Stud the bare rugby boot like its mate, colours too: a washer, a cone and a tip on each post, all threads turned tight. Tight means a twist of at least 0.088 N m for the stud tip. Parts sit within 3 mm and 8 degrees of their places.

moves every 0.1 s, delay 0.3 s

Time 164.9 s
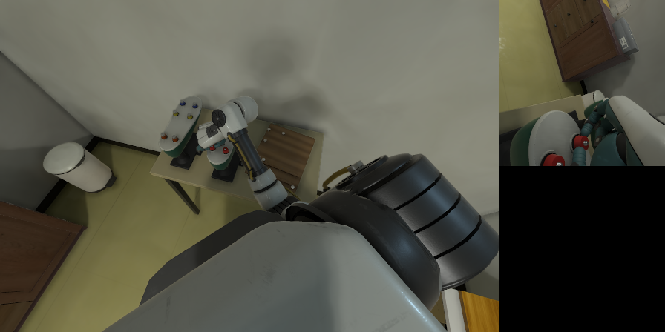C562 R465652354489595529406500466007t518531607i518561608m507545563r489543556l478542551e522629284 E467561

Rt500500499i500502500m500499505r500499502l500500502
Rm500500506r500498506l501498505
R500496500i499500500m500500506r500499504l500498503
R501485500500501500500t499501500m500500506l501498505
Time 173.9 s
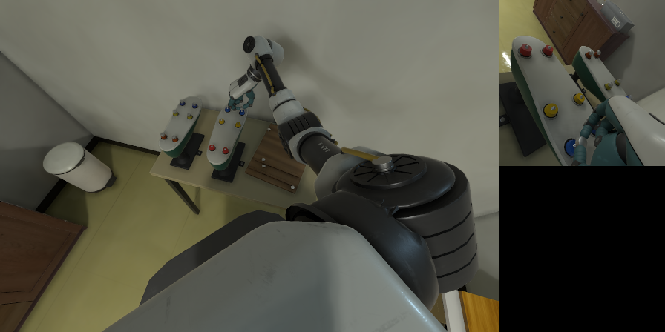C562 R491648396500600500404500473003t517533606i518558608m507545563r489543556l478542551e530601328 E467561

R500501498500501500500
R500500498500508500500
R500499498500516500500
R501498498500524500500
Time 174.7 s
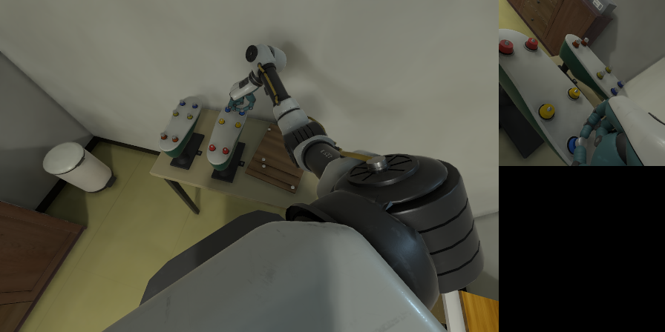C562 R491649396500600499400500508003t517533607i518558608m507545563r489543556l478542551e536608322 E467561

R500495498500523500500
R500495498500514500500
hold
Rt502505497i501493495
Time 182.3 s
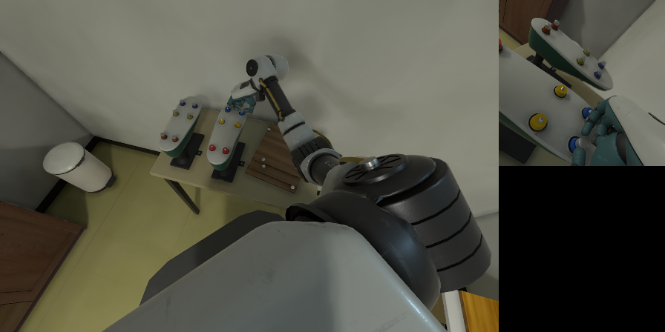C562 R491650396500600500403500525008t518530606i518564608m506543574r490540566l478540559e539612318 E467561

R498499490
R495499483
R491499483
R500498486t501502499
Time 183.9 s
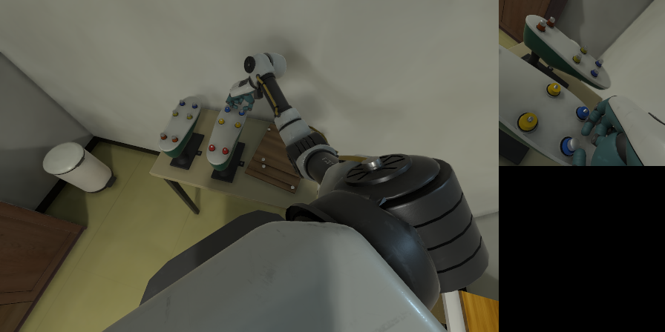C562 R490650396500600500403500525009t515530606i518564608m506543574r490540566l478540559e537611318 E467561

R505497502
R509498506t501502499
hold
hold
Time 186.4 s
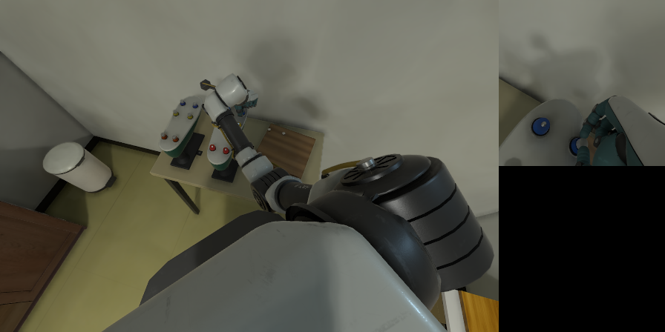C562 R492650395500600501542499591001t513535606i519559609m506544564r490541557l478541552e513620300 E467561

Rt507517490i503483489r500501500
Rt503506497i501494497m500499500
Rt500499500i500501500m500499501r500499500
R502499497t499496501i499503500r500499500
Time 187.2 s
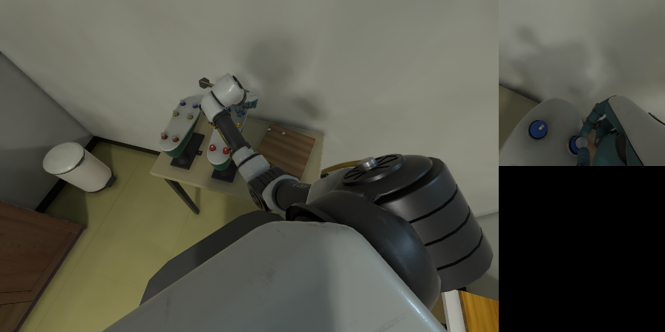C562 R492650395500600500544500590007t512531607i518562609m506544563r490542556l478542551e512620300 E467561

R499496499t503501500m500500506l501500503
R503487499500499500500i500499500r500500504l500500503
R510477500500497500500m500500503l500500502
R527478503500494500500r500500502
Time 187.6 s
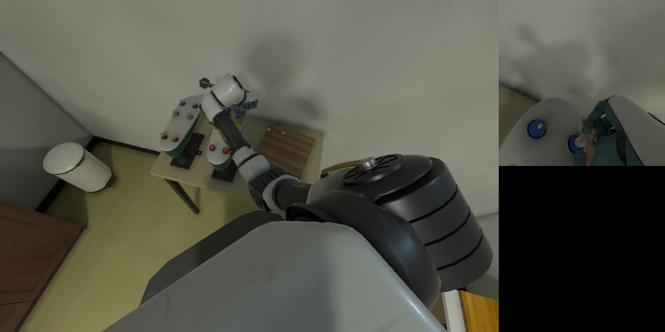C562 R492650395500600500544500590012t517528606i518566608m506543572r490540564l479540556e512620300 E467561

R542488505500491500500l500500501
R549506506500490500500l500500501
R548519506500490500500
R542532504500490500500l501499501
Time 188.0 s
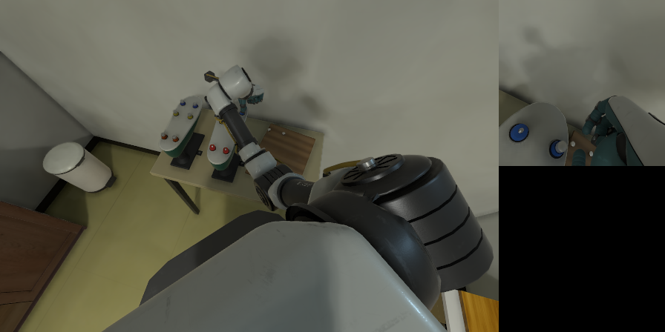C562 R504644397500600500535500594011t517529606i517566608m506543574r490540566l478540558e522621303 E467561

R536539504500490500500
R532544503500490500500
R530544503501490500500
R530546503501490500500
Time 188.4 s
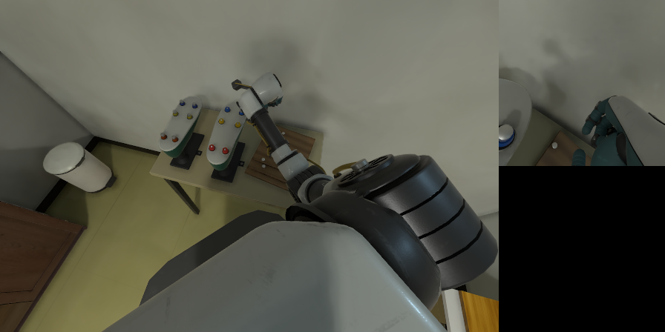C562 R518655399500600500524500597011t517529606i517566608m506543574r491540566l479539559e541623301 E467561

R529545503500490500500
R529545503500490500500
R526543503501490500500
R519536502501492500500
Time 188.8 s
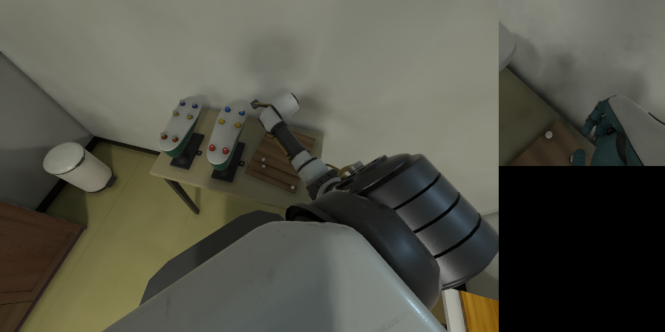C562 R530674401500600499510500600011t517529606i517566608m506543574r491540566l479539559e552622299 E467561

R512527501501494500500
R505514500501496500500
hold
hold
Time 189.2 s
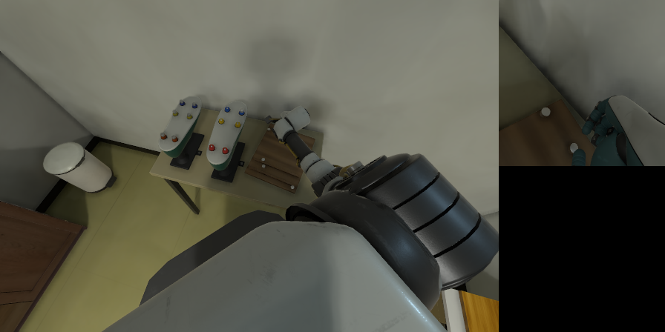C562 R539689402500600500498500600011t517529606i517566608m506543574r491540566l479539559e553621301 E467561

hold
hold
hold
hold
R499499500
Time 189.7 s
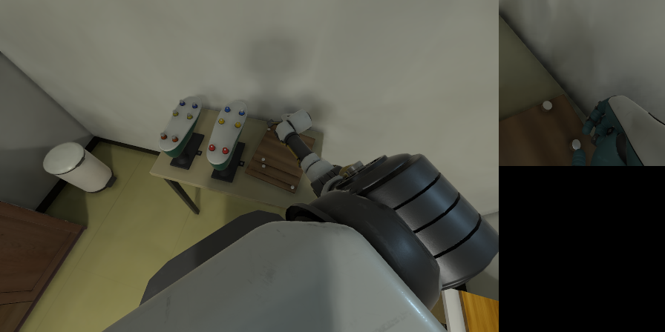C562 R539691402500600500496500600011t517529606i517566608m506543574r491540566l479539559e553621301 E467561

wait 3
R500502499
R500506499
R499507499
R499506500500500500500
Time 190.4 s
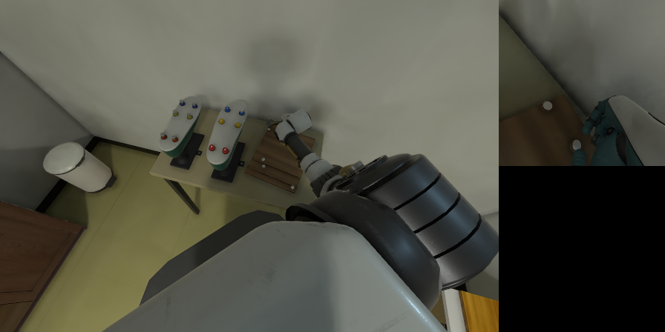C562 R539691402500600500496500600011t517529606i517566608m506543574r491540566l479539559e552621301 E467561

R499505499
R500503499
hold
hold
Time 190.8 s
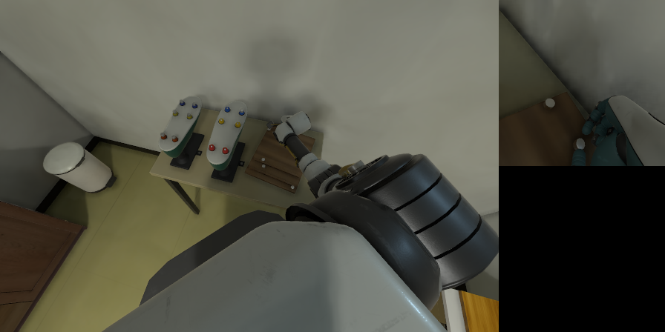C562 R539695402500600500497500600011t517529606i517566608m506543574r491540566l479539559e550621302 E467561

R499498499
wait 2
Rt500505500i500495500
hold
Ri500495500
Ri500495500
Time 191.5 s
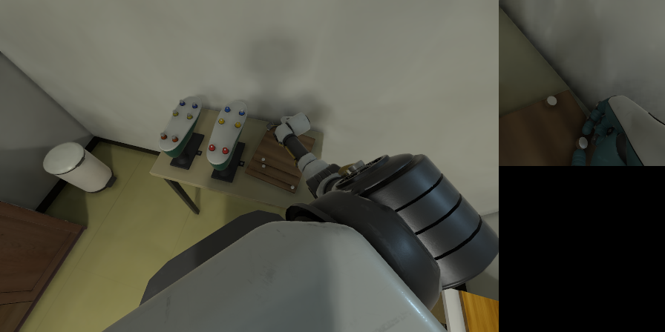C562 R539695402500600500496500600009t517530606i517565608m506543574r491540566l479539559e550621302 E467561

Ri501495500
Rt500498499i500499499
R500499499t501501498i501498498m500500499r500500498l500501499
Rt501505497i501496497m500500497r500500497l500500497
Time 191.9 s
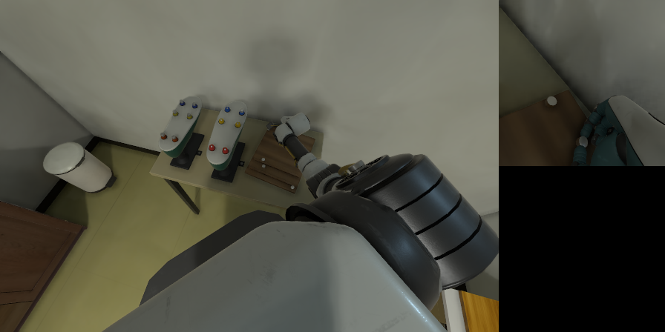C562 R539695402500600500496500600004t517532607i518559609m506543574r491540566l479539559e550621302 E467561

hold
Rt500505499i500494498m500500497r500500497l501500497
Rm500500497r500500497
Rt500505498m500500497l501501498
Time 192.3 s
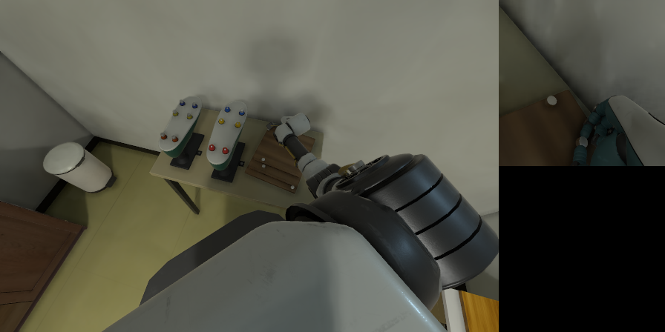C562 R539695402500600500496500600002t518534605i519559607m506544571r491540563l479539557e550621302 E467561

Ri501494497m500500497r499500497l500500498
R499497499m500500497l500500498
R499490499500498500500m500500497r500501497l500500498
R497482499500495500500
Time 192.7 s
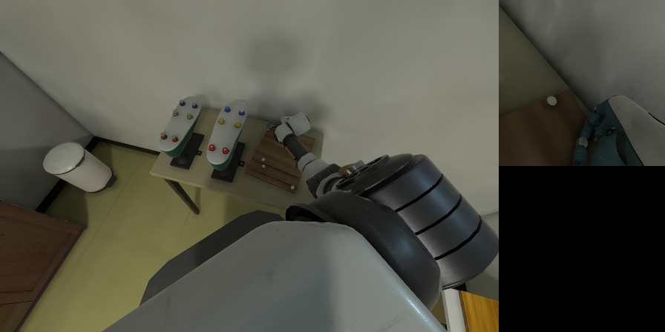C562 R539695402500600500496500600002t518534606i518558608m506544568r490540560l479540554e550621302 E467561

R491470499500490500500m500501498r500501498l500501499
R482461498500486500500
R473453499500483500500
R466452498500482500500m500501499r499501499l500501499
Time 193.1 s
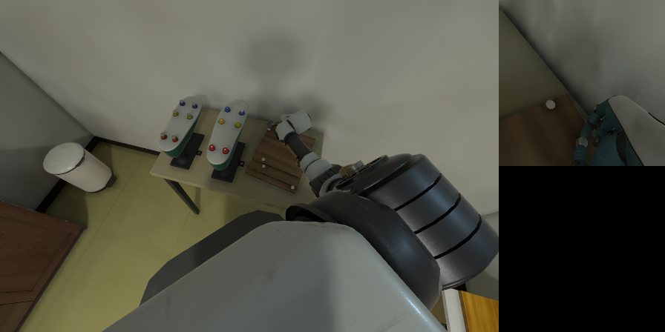C562 R537687402500600500487500599002t518534606i518558608m506544564r490541557l479540552e554620301 E467561

R462451498500481500500
R461452498499481500500
R461452498499482500500r500502499
R461453498499482500500
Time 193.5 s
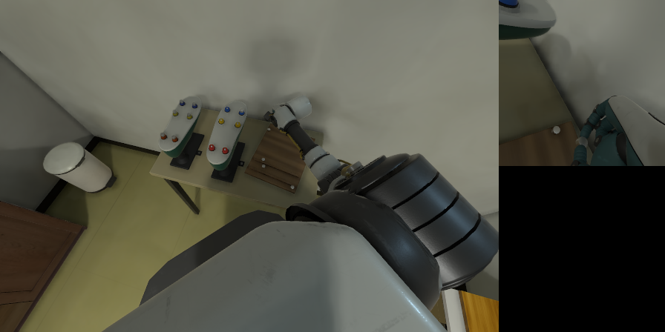C562 R524669402500600501463500593003t518534606i518558608m506545563r490542556l478541551e557619302 E467561

R459455498500482501500
R457458498500482501500
R452465498500482500500
R448472498500482500500
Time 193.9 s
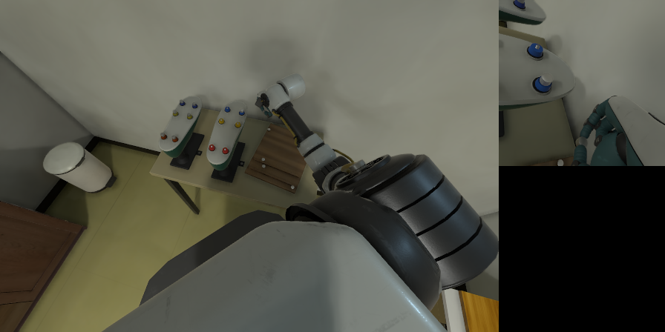C562 R508651401500600500441500581003t518534606i518558608m506545563r490543556l478541551e552617308 E467561

R444484497499482500500
R446493497499483500500
R455502497500485500500
R469505498501489500500
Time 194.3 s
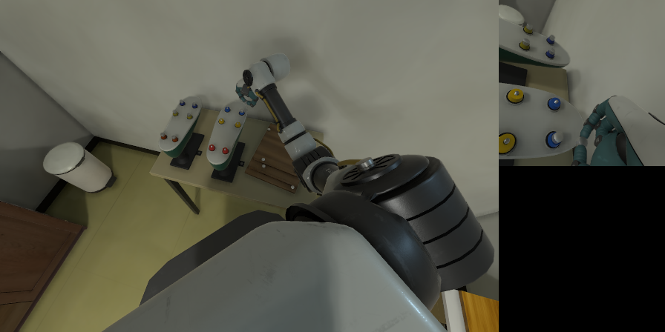C562 R490642401500600500425500566003t518534606i518558608m506545563r490543556l478541551e536615314 E467561

R484505498501494501500
R495501498500498501500
hold
hold
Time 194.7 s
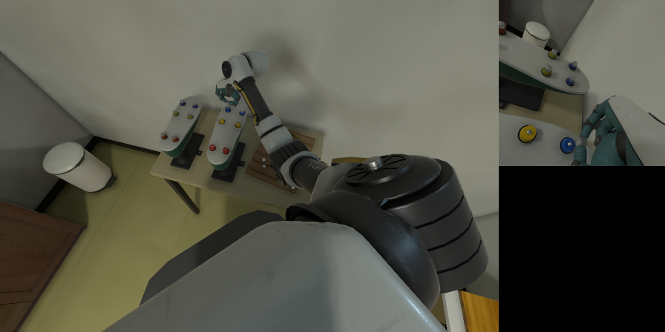C562 R477644400500600500415500553003t518534606i518558608m506545563r490543556l478541551e525613316 E467561

hold
R500502499
R500506498
R500508498
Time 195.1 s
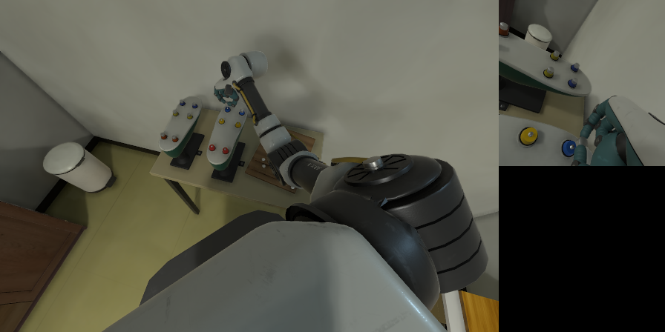C562 R477645400500600500415500553003t518534606i518558608m506545563r490543556l478541551e524613316 E467561

R500506498
R500504499
R500503498
R500502498
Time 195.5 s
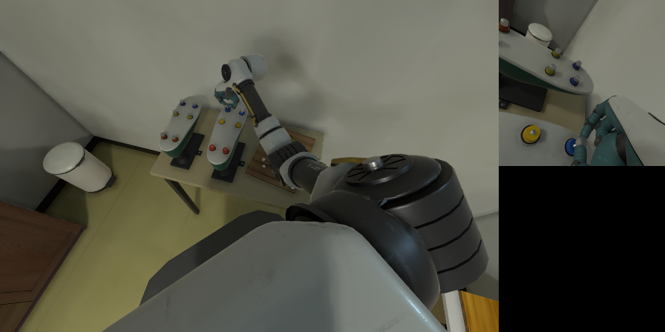C562 R477648400500600500415500553003t518534606i518558608m506545563r490543556l478541551e524613315 E467561

R500502498500501500500
R500500499500508500500
R500499499500516500500
R500498498501524500500
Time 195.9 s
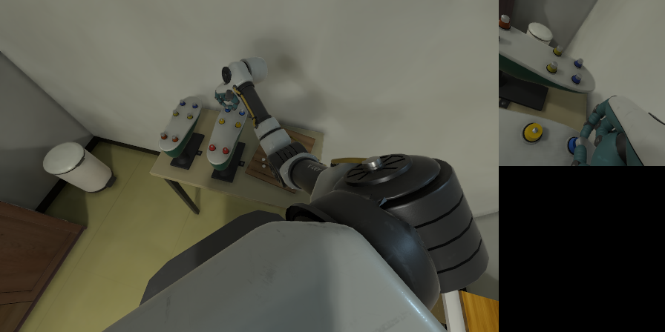C562 R477649400500600500416500554003t518534606i518558608m506545563r490543556l478541551e524614315 E467561

R500498498501529499500
R500498498500532499500
R500498498500532500500
R500497498500528500500
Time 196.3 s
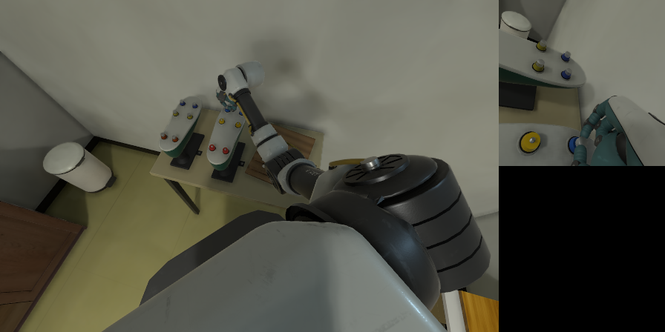C562 R477649400500600500439500579003t518534606i518559608m506545563r490543556l478541551e522617310 E467561

R499496498500522500500
R499495498500514500500
hold
hold
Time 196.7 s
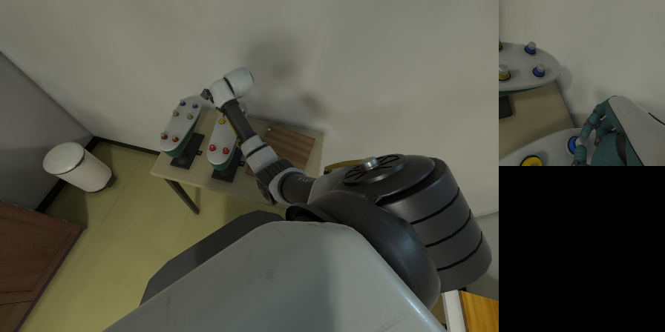C562 R477649399500600500470500595003t517534606i518559608m506545563r490543556l478541551e515619305 E467561

hold
R500498499t501502499i501496498
R500500499500498499500t500499500i500499500
R500500499500490499500t500498500i500502500
R499499500500481500500t500496501i500504500
R500499500500476500500
